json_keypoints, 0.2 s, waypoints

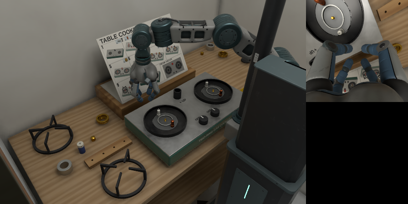R -282 495 162, 0 0 -100, -26 97 0, 37, tips 0 -28 158, 28 0 157, 0 28 158, -27 0 157. Base. Camera -792 -191 832, 48 60 -64, 77 -64 -2
{"arm": {"points": [-282.1, 495.2, 281.7, -274.9, 467.8, 161.7, -289.7, 522.3, 161.7], "thumb": [0.0, -27.8, 157.6], "index": [27.9, 0.0, 157.1], "middle": [0.0, 27.7, 157.6], "ring": [-27.4, 0.0, 157.0]}, "base": [0.0, 0.0, 0.000]}

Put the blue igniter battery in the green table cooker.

{"arm": {"points": [-283.6, 495.0, 281.7, -276.4, 467.9, 161.7, -291.0, 521.8, 161.7], "thumb": [0.0, -27.6, 157.0], "index": [28.3, 0.0, 157.3], "middle": [0.0, 27.7, 157.1], "ring": [-27.9, 0.0, 157.2]}, "base": [-21.7, -0.1, 0.013]}
